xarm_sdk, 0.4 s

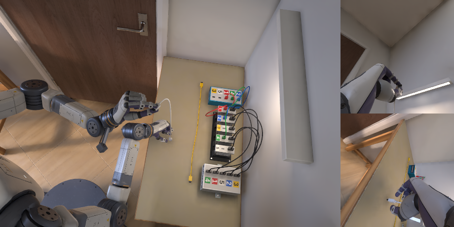R 594 -275 841, 5 -62 -78, 99 15 -6, 14, tips 15 26 124, 15 67 125, 6 43 74, -10 41 63, -22 40 57. L 517 -262 1279, 59 -80 8, -15 -21 -97, 0, tips 15 -38 124, 16 -56 126, 7 -45 63, -10 -43 56, -22 -41 51. Base. Camera 255 -473 2000, 35 20 -91, 58 -82 4
right.set_servo_cartesian([593.9, -275.5, 841.1, -175.6, 38.6, 101.6])
right.set_gripper_position(126)
right.move_thumb(14.8, 26.1, 124.4)
right.move_index(15.0, 67.2, 125.4)
right.move_middle(6.5, 43.3, 73.8)
right.move_ring(-9.9, 41.1, 62.6)
right.move_little(-21.8, 39.8, 56.7)
left.set_servo_cartesian([516.6, -262.0, 1278.7, -85.2, -14.1, -145.0])
left.set_gripper_position(0)
left.move_thumb(15.0, -37.6, 124.0)
left.move_index(16.0, -55.9, 125.5)
left.move_middle(6.5, -44.8, 62.5)
left.move_ring(-10.3, -43.2, 56.0)
left.move_little(-21.9, -41.5, 50.8)
base.move(0.0, 0.0, 0.0)

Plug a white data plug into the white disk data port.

right.set_servo_cartesian([593.5, -274.5, 842.2, -175.6, 38.6, 101.6])
right.set_gripper_position(134)
right.move_thumb(14.8, 25.5, 124.4)
right.move_index(14.8, 67.7, 125.4)
right.move_middle(6.4, 43.4, 74.0)
right.move_ring(-9.9, 41.2, 66.0)
right.move_little(-21.8, 40.0, 58.0)
left.set_servo_cartesian([516.5, -262.0, 1278.8, -85.1, -14.1, -145.0])
left.move_thumb(17.1, -53.3, 118.2)
left.move_index(19.0, -38.4, 118.5)
left.move_middle(6.5, -44.8, 62.3)
left.move_ring(-10.7, -42.7, 55.6)
left.move_little(-21.2, -40.7, 51.4)
base.move(0.0, -0.1, 0.0)
